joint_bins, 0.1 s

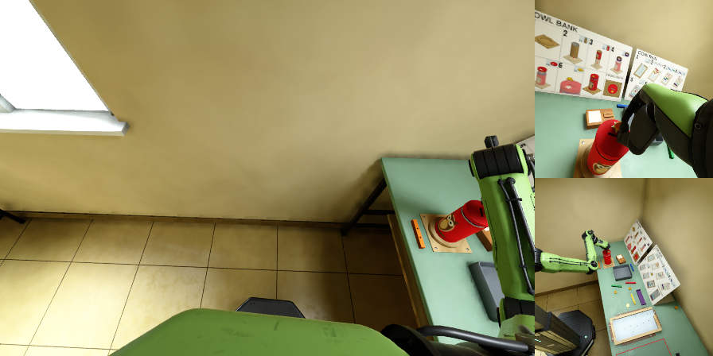R joints 14 47 95 -111 104, 436 -556 196, 16 -19 -97, -39 -91 11, 0, tips 18 38 106, 19 51 108, 7 45 63, -10 42 56. Torso joints 759. Base. Camera 120 7 722, 56 5 -83, 9 -100 0

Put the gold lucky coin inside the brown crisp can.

128 128 128 128 128 2 128 128 128 128 128 128 128 128 128 128 128 128 128 128 128 128
